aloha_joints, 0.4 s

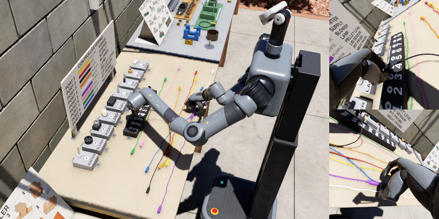R joints 4 29 -64 123 -23 -95 85, 382 -62 33, 2 0 -100, 94 -33 2, 10, tips 17 28 107, 26 65 109, 6 44 75, -13 40 66. L joints 41 37 -38 81 72 -56 -28, 662 114 81, 4 -8 -100, -54 84 -9, 3, tips 17 -36 123, 24 -56 124, 6 -53 124, -14 -43 56. Torso joints 742. Base. Camera 111 1420 1361, 21 -72 -66, -95 -31 3
[0.714, 0.641, -0.668, 1.410, 1.250, -0.975, -0.480, 0.03, 0.017, -0.036, 0.123, 0.024, -0.056, 0.124, 0.006, -0.053, 0.124, -0.014, -0.043, 0.056, 0.067, 0.510, -1.117, 2.145, -0.393, -1.653, 1.484, 0.11, 0.017, 0.028, 0.107, 0.026, 0.065, 0.109, 0.006, 0.044, 0.075, -0.013, 0.040, 0.066, 0.742, 0.000, 0.000, 0.000]

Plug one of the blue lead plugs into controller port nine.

[0.711, 0.642, -0.669, 1.415, 1.241, -0.969, -0.474, 0.00, 0.019, -0.051, 0.118, 0.023, -0.047, 0.120, 0.006, -0.048, 0.121, -0.013, -0.043, 0.057, 0.068, 0.503, -1.110, 2.138, -0.376, -1.657, 1.475, 0.10, 0.017, 0.028, 0.107, 0.026, 0.065, 0.109, 0.006, 0.044, 0.075, -0.013, 0.040, 0.066, 0.742, 0.000, 0.000, 0.000]
